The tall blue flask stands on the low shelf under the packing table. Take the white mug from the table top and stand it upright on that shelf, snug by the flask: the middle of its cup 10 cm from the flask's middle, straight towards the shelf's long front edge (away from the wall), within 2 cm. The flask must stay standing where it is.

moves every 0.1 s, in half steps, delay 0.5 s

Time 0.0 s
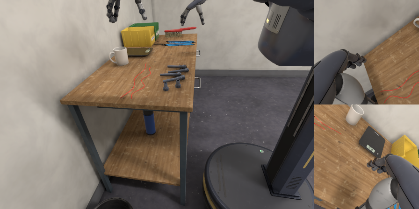C533 R547542525500600500402500520096t515488623i521606624m504606625r487607622l472604602e645468509 L471515425500600500598500480096t515512623i521394624m504394625r487393622l472396602e506483341

hold
R485506499495502502500 L495494497
R462514496485504503500 L487484495
R436524493475506505500 L476472494
R417528495469510507500 L468464492
R406530494469516507500 L468464492
R403528492470518509500 L474470493
R403524492472520510500 L485480494
R402522494474522511500
R400522493476524512500
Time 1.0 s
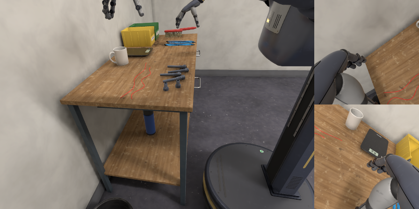C533 R539544524498599490403500523096t515488623i521606624m504606625r487607622l472604602e640474515 L468512424500600500598500480096t515512623i521394624m504394625r487393622l472396602e506481341

R400522493478526511500
R398518492480526512500 L498500499
R399516490480528512500
R399516490482528513500
R400516493483528516500
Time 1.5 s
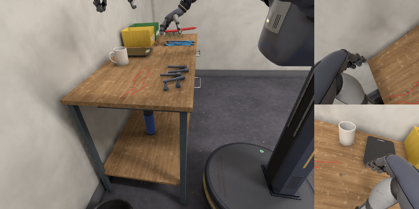C533 R510552521484591463409501541096t515488623i521606624m504606625r487607622l472604602e622500526 L462506423500600500598500480096t515512623i521394624m504394625r487393622l472396602e507479342

R400516493484530517500
R401514491487530516500
R404512490487530516500
R408510490490528515500
R422508493493524514500e439522461
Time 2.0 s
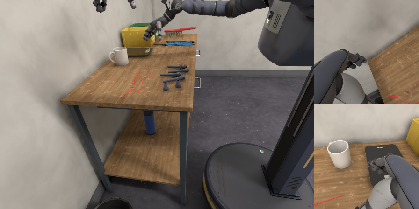C533 R483557519464580452421501561096t515488623i521606624m504606625r487607622l472604602e602527523 L462506423500600500598500480096t515512623i521394624m504394625r487393622l472396602e507479342

R439504495494520511500
R462500498498514508500
hold
R497498501
hold
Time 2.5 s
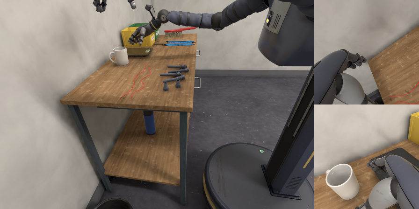C533 R457560518442568455439501579096t515488623i521606624m504606625r487607622l472604602e581540513 L462506423500600500598500480096t515512623i521394624m504394625r487393622l472396602e507479342

hold
R491508491501502498500
R475520478502506496500
R464532470502506496500
R459536470502506496500
R462532473
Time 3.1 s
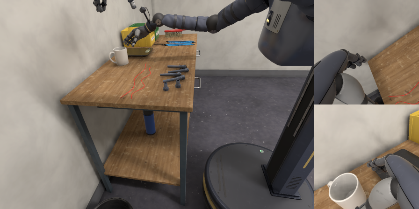C533 R450561518436564458445500584096t515488623i521606624m504606625r487607622l472604602e574542508 L462506423500600500598500480096t515512623i521394624m504394625r487393622l472396602e507478342

R468528479
R475524483502502501500
R476520485
R483514489
hold
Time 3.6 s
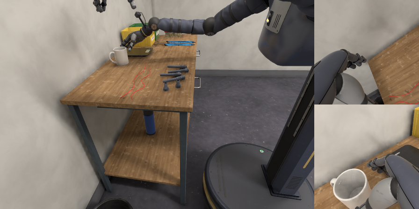C533 R443567513436566461449500586096t515488623i521606624m504606625r487607622l472604602e567545502 L462506423500600500598500480096t515512623i521394624m504394625r487393622l472396602e507478342

hold
Rt500501500m500499500r500499500
Rt500509501m500491500r500491500l500493504
Rt500512501m500488500r500488500l500491505
Rt500515501m500488500r500488500l501491504
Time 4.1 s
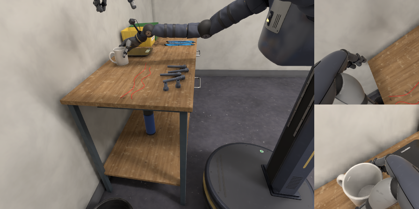C533 R436573508435567463450500586096t515488623i521606624m504606625r487607622l472604602e560546496 L462506423500600500598500480096t515512623i521394624m504394625r487393622l472396602e507478342

Rt500506500m500489500r500490500l501491504
Rt500505500m500495500r500495500l500498501
Rt500502500m500501500r500502500l500502500
Rt501522499i500490503m500496500
Rt502539494i499480504m500490499
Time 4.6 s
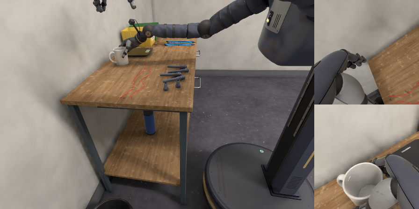C533 R436573508435567463450500586088t515498624i521606624m504596625r488596622l472597606e560546496 L462506423500600500598500480096t515512623i521394624m504394625r487393622l472396602e507478342

Rt503549488i499474504m500485498
Ri500479503m500484498
Rt503550486i500482502m500481497r500497500l500499500
Rt503547488i500484502m501482498
Rt501539492i500489502m501487499
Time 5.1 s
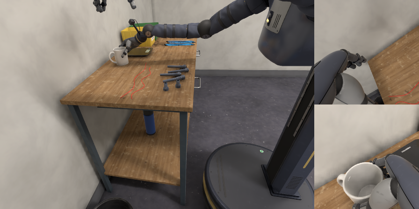C533 R436573508435567463450500586077t515505624i521603625m504592625r488593622l473593608e560546496 L462506423500600500598500480096t515512623i521394624m504394625r487393622l472396602e507478342

Rt500530495i501496501m500489499
Rt499521498i501500501m500492500
R506482497500498500500t499513499i501502500m500493500
R514452491500496500500t498510500i501502500m500494500
R533428481500488500500t501512500i500497501m500491500
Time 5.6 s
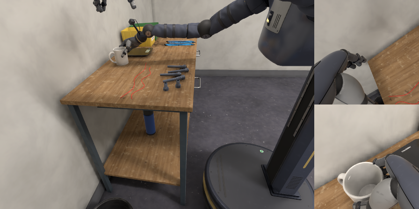C533 R436573508435567462450500586072t516507625i520596627m504592625r488591622l474589609e560546496 L462506423500600500598500480096t515512623i521394624m504394625r487393622l472396602e507478342

R556422466500478500500t503525498i500489503m500489500r500498500e549484553
R576434459500472500500t505541492i499481503m501485498r500495500e565484561
R586446452500468500500t506551487i499477503m501483498r500494500
R590458448500466500500i499481503
R591466446500464500500t505551486i500486502m500482498r500496500
R592472445500462500500t505549487
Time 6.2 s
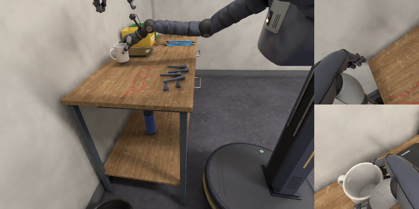C533 R439565506437567460446500584078t513505624i521603625m504592625r487591622l474589609e563545499 L462506423500600500598500480096t515512623i521394624m504394625r487393622l472396602e507478342

R594476445498462499500t505545489i500484502m500485498r500499500
R594482445498464499500t505541492i500487502m501488498r500501500
R596486446497464501500t504537494i500490502m501489499r500502500
R596490446499462502500t504534495i500493501m501491499r500501500e567460528
R596492446500462500500t504532496i499494501r501498500e559454524
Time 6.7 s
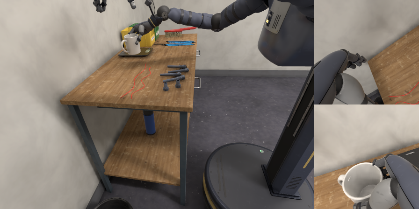C533 R459553494449567447428500569074t514506625i521598627m504591625r487590622l474589609e581541513 L462506423500600500598500480096t515512623i521394624m504394625r487393622l472396602e507479342

R594494445498462499500t504530496i499495501
R594498445498462499500t504530497
R595504448498462499500t504537494i500491502m500490499r499500500
R595508448498462499500t504539493i500489502m500489499
R595510448498462499500t504541492i500488502m500488499
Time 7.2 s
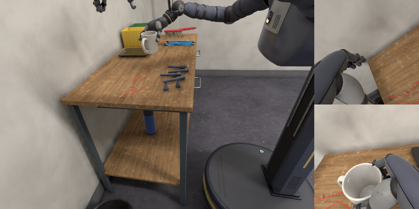C533 R486548478471567432408499539075t514504624i521599626m504590625r487590622l474589609e600533521 L462506423500600500598500480096t515512623i521394624m504394625r487393622l472396602e507479342

R594516450500462500500t505542492r501499500
R595522453499462502500t505541493
R594530454497464501500t505540493i500489502
R593538456498468499500
R590544457501470498500t504539494i500490502m501489499
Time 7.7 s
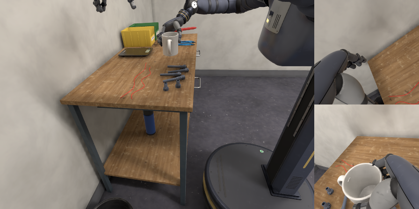C533 R509549464493567426400500510076t515504624i521599626m504590625r487590621l473589609e614522525 L462506423500600500598500480096t515512623i521394624m504394625r487393622l472396602e507479342

R588552461500474500500
R585558463498480499500
R581564466498488499500
R578570468500492500500
R574572471502498501500i499491502r499500500
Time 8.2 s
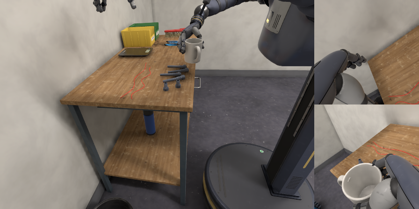C533 R535555451517567428403499477075t515504624i521599626m503590625r488590621l473589609e621507526 L462506423500600500598500480096t515512623i521394624m504394625r487393622l472396602e507479342

R569570473500504500500
R559562477501506498500
R545550483501508498500
R528530490
R514512496
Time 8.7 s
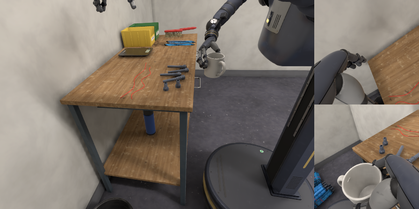C533 R560573439530567432409500459075t515504624i521599626m504590625r488590621l473590609e621504526 L462506423500600500598500480096t515512623i521394624m504394625r487393622l472396602e507479342

R503502499502500501500
hold
hold
R500500500 L500502500
R500508500e500508500 L500510500e500512500
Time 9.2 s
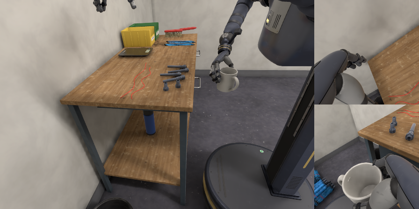C533 R573588434527566430407500464075t515505624i520600626m504591625r487590621l473590609e624510525 L462506423500600500598500480096t515512623i521394624m504394625r487393622l472396602e507479342

R500518500e497520501 L501522498e500524500
R498530499e497530501 L501532498e500534500
R498538499i501492502r500498500e500540500 L500540500e500540500
R498546499e503550499 L500548500e498544499
R503552499e504554497 L500554500e499548497
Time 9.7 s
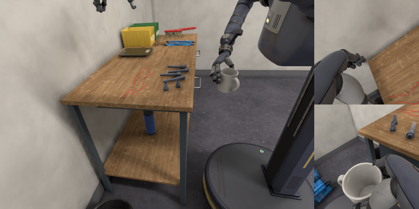C533 R574588433527567431407500464075t515505624i520600626m504591625r487590621l473590609e624510525 L462506423500600500598500480096t515512623i521394624m504394625r487393622l472396602e507479342

R500550500t504536494i500492502r500499500e501550498 L500550500e498548499
R500542500e500542500 L500542500e500542500
R498538499t503535494i500493501e500538500 L501538498e500538500
R501536498t503534495e500536500 L501536498e500538500
R500534500e500536500 L501536498e500538500
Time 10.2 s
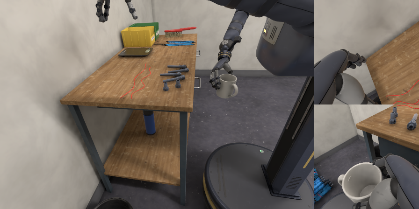C533 R574596433527567431407500464075t515506625i521600626m504591625r487590621l473591609e624520525 L462514423500600500598500480096t515512623i521394624m504394625r487393622l472396602e507488342

R500538500t503533495i500493502e500538500 L500540500e500540500
R500536500e497536501 L500538500e500538500
R498534499e497534501 L500536500e500536500
R500534500e500534500 L500534500e500536500
R500532500e500532500 L501532498e500534500
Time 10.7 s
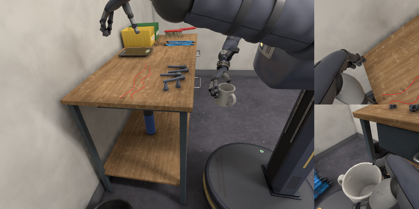C533 R574609433527567431407500464076t516506625i521601626m504591625r487590621l473591609e624532525 L462527423500600500598500480096t515512623i521394624m504394625r487393622l472396602e507499342

R500532500e500532500 L501534498e500534500
R500534500e500534500 L500534500e500534500
R500532500e500532500 L500532500e502534501
R500536500e499536502 L500536500e502538501
R500542500e500544500 L500544500e500544500
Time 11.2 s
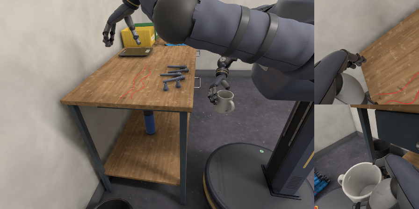C533 R574619433527567431407500464076t516506625i521601626m504591625r487590621l473591609e624542525 L462537423500600500598500480096t515512623i521394624m504394625r487393622l472396602e507509342

R498540499e500540500 L500544500e500542500
R500538500e500538500 L500540500e500540500
R500538500e500538500 L501538498e500540500
R501538498e497538501 L501538498e500540500
R498530499e496530503 L500532500e502538501
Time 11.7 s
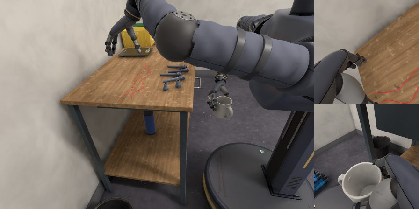C533 R574628434527567431407500464076t516506625i521601626m504591625r487590621l473591609e624551525 L462545423500600500598500480096t515512623i521394624m504394625r487393622l472396602e507519342

R500520500e496520503 L500522500e503530504
R502510501t502533495r500498501e498514499 L503512499
Re501506498 L503502499
R500500500
Rr500496500
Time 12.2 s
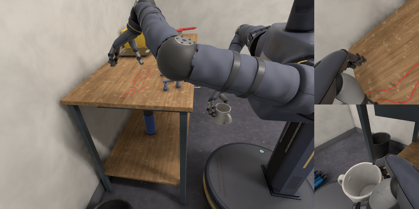C533 R574640433527567431407500464076t516506625i521601626m504591625r487590621l473591609e624562525 L462558423500600500598500480096t515512623i521394624m504394625r487393622l472396602e507530342

hold
L500502500
R489510508500506500500
R472528524500516500500t501533495i500493502r500498500
R457546539500526500500e532544487
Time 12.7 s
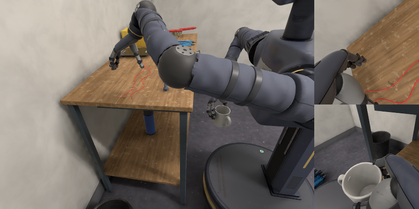C533 R574643433527567431407500464076t516506625i521601626m504591625r487590622l473591609e624565525 L462560423500600500598500480096t515512623i521394624m504394625r487393622l472396602e507533342

R448558547500532500500e547562479 L500500500
R444562552500536500500e545570474
R439562552500536500500e535570473
R438560553500536500500
R439558552500536500500
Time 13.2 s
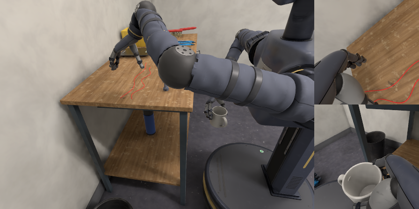C533 R570647437522567429404500471076t515506625i521601626m504591625r487590622l473591609e625567525 L462561423500600500598500480096t515512623i521394624m504394625r487393622l472396602e507534342

R436558552502536501500
R435556552502536501500
R436554552502536501500
R434552553500536500500
R432550552500536500500
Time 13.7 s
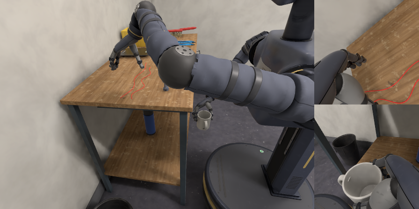C533 R555662449501566425400500499076t515506625i521601626m504592625r486590622l473591609e635585518 L462561423500600500598500480096t515512623i521394624m504394625r487393622l472396602e507534342

R430550551502536501500
R430548551502536501500
R429546549500536500500t503533495r501496500
R428544548502536501500
R427544545502536501500
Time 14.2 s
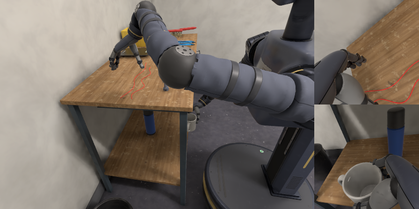C533 R535678465474566429406501535076t514506625i521601626m504592625r486590622l473591609e635602510 L462561423500600500598500480096t515512623i521394624m504394625r487393622l472396602e507534342

R429542542501534498500
R430536538501532498500e445544455
R440530532502528501500r500497500e453540453
R453526521502520501500e459532458
R469514516502512501500
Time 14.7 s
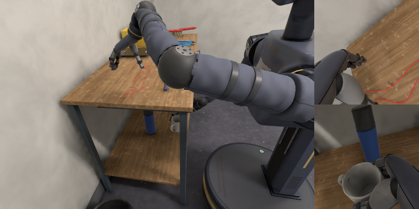C533 R518690478455566440420500561076t515506625i521601626m504592625r487590622l473591609e626617500 L462561423500600500598500480096t515512623i521394624m504394625r487393622l472396602e507534342

R487506507
hold
hold
R497500501500502500500
R485514508501506498500
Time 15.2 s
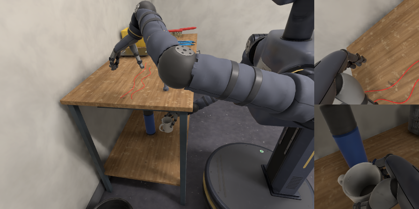C533 R499700488440566454439500580076t515506625i521601626m504592625r487590622l473591609e612628489 L462561423500600500598500480096t515512623i521394624m504394625r487393622l472396602e507534342

R470528514501508498500
R468534515502506501500
R475532509502506501500
R486526506
R491518504
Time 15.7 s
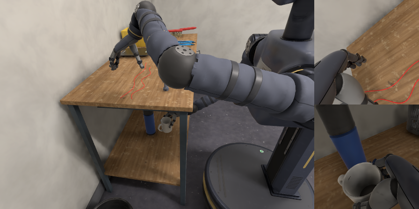C533 R498701489439566456441500581076t515506625i521601626m504592625r487590622l473591609e610629488 L462561423500600500598500480096t515512623i521394624m504394625r487393622l472396602e507534342

R496516503500502500500
R497512501
R499506502
R500504500
R500504500
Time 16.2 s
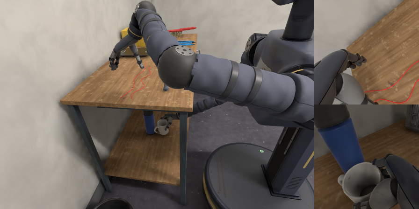C533 R492709492437567459445500584076t515506625i521601626m504592625r487590622l473591609e600634475 L462561423500600500598500480096t515512623i521394624m504394625r487393622l472396602e507534342

R498506499
R500504500
R502506501
hold
Rt502534495r500499500
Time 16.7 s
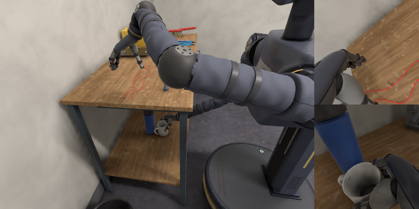C533 R491712492437567460446500584076t515506625i521601626m504592625r487590622l473591609e596636470 L462561423500600500598500480096t515512623i521394624m504394625r487393622l472396602e507534342

Rt501539493i499490502m500486499
hold
R499504497t500530496i500493502m500489500
Rt500510500i501500500m500496500r500499500l500501500
Rt500498500i501502500m501500500r500501500
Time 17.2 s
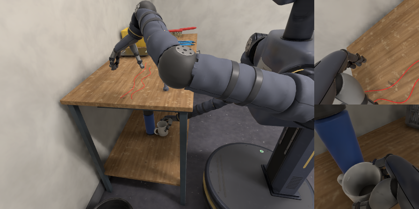C533 R491713493437566460446500584076t517506625i521601626m504591625r487590622l473591609e594636468 L462561423500600500598500480096t515512623i521394624m504394625r487393622l472396602e507534342

Rt500498500i500501500m500502500r500502500l500502499
Rt500498500m500504500r500504500l500503499
Rt500497500m500505500r500505500l500504498
Rt499484498i500501500m500511500r500510500l499510495
Rt499487499i500502500m500508500r501509500
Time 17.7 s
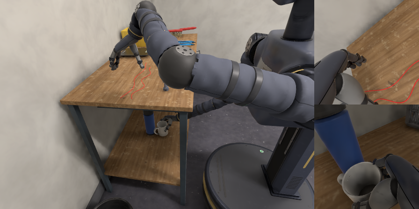C533 R491713493437566460446500584077t517505625i521602625m504592626r487590622l473591608e594636468 L462561423500600500598500480096t515512623i521394624m504394625r487393622l472396602e507534342

Rr501507500l499507497
Rt499499500i501502499l499505498
R503496504t499499500m499503500r500504500l499505497
R515482515
R532468526i500499500
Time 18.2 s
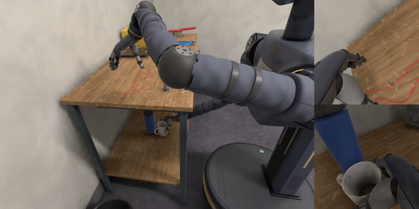C533 R491714492437566460446500584095t516493624i521605624m505601626r487599622l473597606e594636467 L462561423500600500598500480096t515512623i521394624m504394625r487393622l472396602e507534342

R550454533
R561446539498500499500
R563446540
R559448538
R549456532
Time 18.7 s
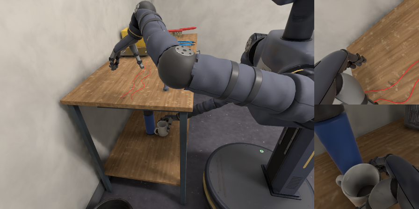C533 R493711494437567460446499584096t515488623i522607624m504606626r487607622l472602604e597636470 L462561423500600500598500480096t515512623i521394624m504394625r487393622l472396602e507534342

R536466526
R518482514
hold
hold
R500500500
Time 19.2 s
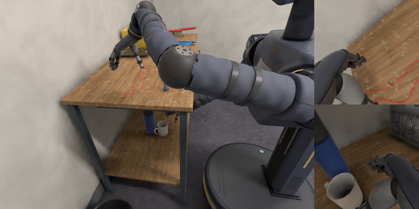C533 R507699503437567460446500584096t515488623i521605624m504606626r487607622l472602604e617625493 L462561423500600500598500480096t515512623i521394624m504394625r487393622l472396602e507534342

hold
hold
hold
hold
hold
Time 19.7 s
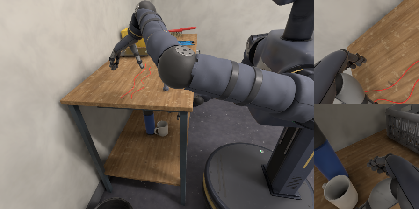C533 R512695506437567459446500584096t515488623i521605624m504606626r487607622l472602604e622621497 L462561423500600500598500480096t515512623i521394624m504394625r487393622l472396602e507534342

hold
hold
hold
hold
